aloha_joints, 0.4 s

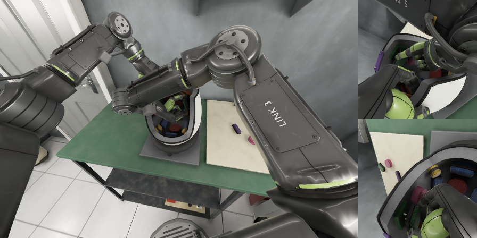R joints 119 -3 -123 86 93 -115 -53, 477 -138 225, 45 -88 10, -23 -22 -95, 21, tips 15 22 124, 16 71 125, 6 45 63, -10 43 56, -22 41 51. L joints 102 5 -73 49 110 -94 -73, 545 -21 246, 25 7 -97, 48 86 18, 27, tips 17 -23 124, 26 -65 125, 9 -64 125, -10 -43 56, -22 -42 51. Torso joints 430. Base. Camera 104 -19 500, 71 -18 -68, -24 -97 0
[1.775, 0.084, -1.276, 0.853, 1.921, -1.641, -1.275, 0.28, 0.017, -0.023, 0.124, 0.026, -0.065, 0.125, 0.009, -0.064, 0.125, -0.010, -0.043, 0.056, -0.022, -0.042, 0.051, 2.070, -0.057, -2.140, 1.492, 1.627, -2.006, -0.929, 0.22, 0.015, 0.022, 0.124, 0.016, 0.071, 0.125, 0.006, 0.045, 0.063, -0.010, 0.043, 0.056, -0.022, 0.041, 0.051, 0.430, 0.000, 0.000, 0.000]

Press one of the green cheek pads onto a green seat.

[1.773, 0.083, -1.282, 0.862, 1.912, -1.632, -1.278, 0.13, 0.024, -0.077, 0.093, 0.019, -0.037, 0.112, 0.005, -0.040, 0.111, -0.010, -0.042, 0.056, -0.021, -0.041, 0.051, 2.067, -0.050, -2.144, 1.497, 1.621, -2.000, -0.929, 0.06, 0.017, 0.046, 0.117, 0.018, 0.049, 0.118, 0.006, 0.044, 0.063, -0.011, 0.043, 0.056, -0.021, 0.041, 0.052, 0.430, 0.000, 0.000, 0.000]
